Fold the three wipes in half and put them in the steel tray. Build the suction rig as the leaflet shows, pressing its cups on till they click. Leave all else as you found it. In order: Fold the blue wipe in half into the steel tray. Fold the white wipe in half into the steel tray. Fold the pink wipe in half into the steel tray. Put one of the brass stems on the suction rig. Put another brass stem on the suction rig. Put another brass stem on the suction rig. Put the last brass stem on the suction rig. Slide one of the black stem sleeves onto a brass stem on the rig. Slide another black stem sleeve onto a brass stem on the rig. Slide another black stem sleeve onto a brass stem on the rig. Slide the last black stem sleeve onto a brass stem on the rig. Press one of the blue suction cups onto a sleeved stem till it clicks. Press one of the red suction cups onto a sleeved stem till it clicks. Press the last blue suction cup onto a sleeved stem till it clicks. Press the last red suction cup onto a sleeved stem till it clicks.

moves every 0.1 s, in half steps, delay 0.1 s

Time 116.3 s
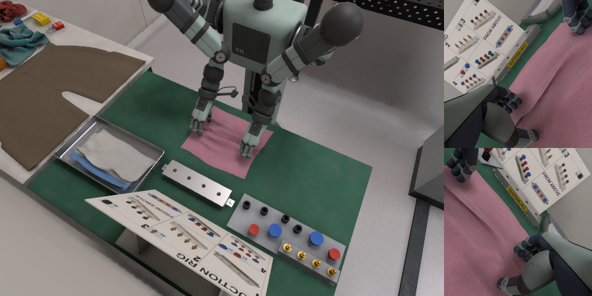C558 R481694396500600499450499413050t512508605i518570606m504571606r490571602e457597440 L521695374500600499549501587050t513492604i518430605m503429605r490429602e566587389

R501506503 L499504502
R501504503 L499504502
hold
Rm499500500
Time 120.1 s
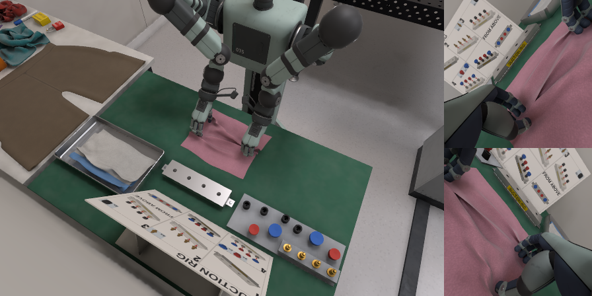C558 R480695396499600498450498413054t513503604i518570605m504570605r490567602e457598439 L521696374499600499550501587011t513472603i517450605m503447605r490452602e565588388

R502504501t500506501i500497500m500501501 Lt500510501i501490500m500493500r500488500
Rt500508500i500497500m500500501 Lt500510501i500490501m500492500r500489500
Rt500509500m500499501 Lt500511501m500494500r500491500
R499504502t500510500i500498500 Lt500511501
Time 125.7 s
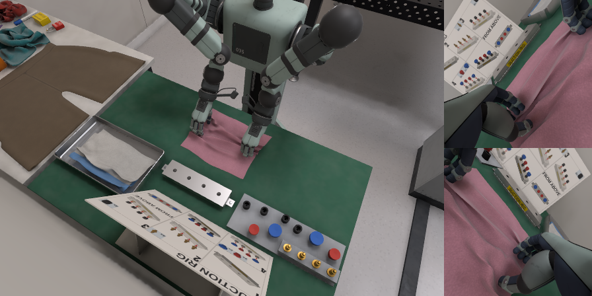C558 R480695395499600498450498413043t512511605i518566605m503566605r490567602e457598439 L521696374499600499550501587019t513476604i517446605m503443605r490449602e565588388

R501504503 L501504503i500498500r500497500
Lm500500501r500494500
Li500497500r500494500
Rt502502500 Lt499504501
hold
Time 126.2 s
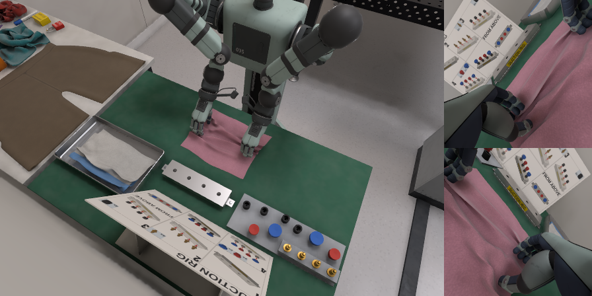C558 R480695395499600498450498413043t512511605i518566605m503567606r490567602e457598439 L521696374499600499550501587020t513476604i517444605m503443605r490443602e565588388

Rt502503500 L501502503t499505501
Rm500499500 Lm500499500
L501504503t499505501
R499502502
Lt499506501
Rt501504500 Lt499506502
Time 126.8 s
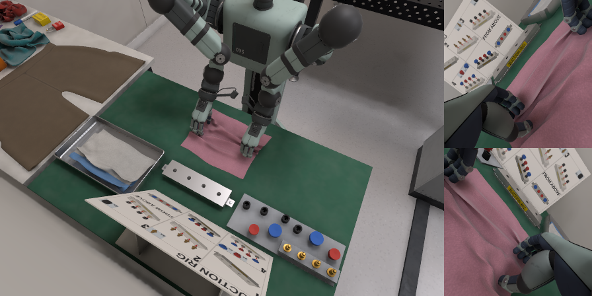C558 R480695395499600498451498413042t513512605i518566605m503566605r490567602e457598439 L520696374499600499550501587021t513477604i517443605m503443605r490442602e565588389

R501504503
L502502504t500507502
hold
Rm500499499
hold
R499502502 Lt500507501
R500502500
Rm500500501 L502504504t500508500
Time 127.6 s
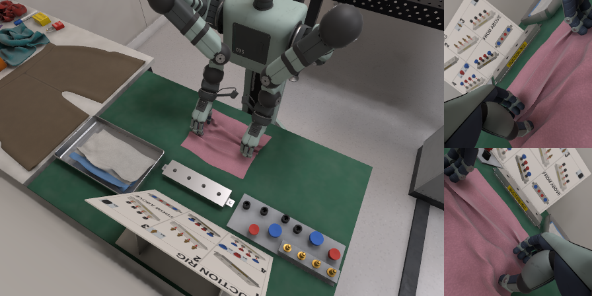C558 R480695396500600499450499413041t513513605i518566605m504566605r490567602e457598440 L520695374499600499550501587022t513477605i517443605m503443605r490442602e565588389

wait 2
R499504502
Rm500501500 L502504504
Rt501504499 Lt500499500i500501500m500501500r500503500
R500502500 Lt501492498i500504499m500503499r500505500
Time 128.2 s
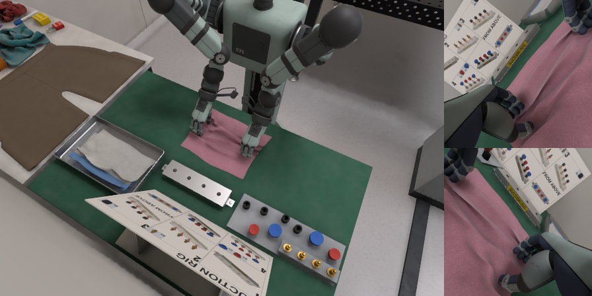C558 R480695396500600498450498413041t513512605i518566605m504566605r490567602e457598440 L520695374499600499550501587024t513479604i517443605m503443605r490442602e565588389

Lt501486497i500507499m500504499
R500504500
Rt500501500 Li500504499r500502500
Rt500501500 Lt500498500m500502500r500503500
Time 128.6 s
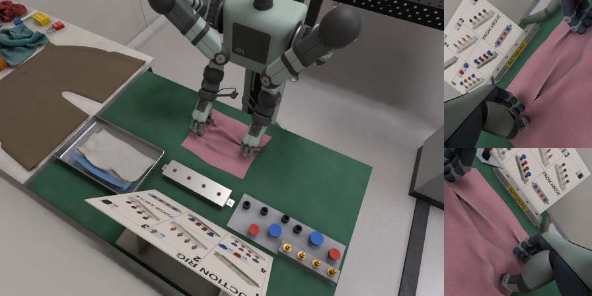C558 R480695395499600498450498413039t513515604i518566605m503565605r490567602e457598439 L521696374499600499550501587008t514467602i517448604m503446604r490447602e565588388

Rt500500501 L501504503t499503501i500501500r500503500
Lt499505502i500500501r500503500
Rt500499500 Lt499505502i500499501
Rt500499500m499502500 Lm500500501
Rm500501500 Lt500504501r500501500
Rt500498500 Lm500501501r500502500
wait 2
R501502503t500498501 Lt500504501
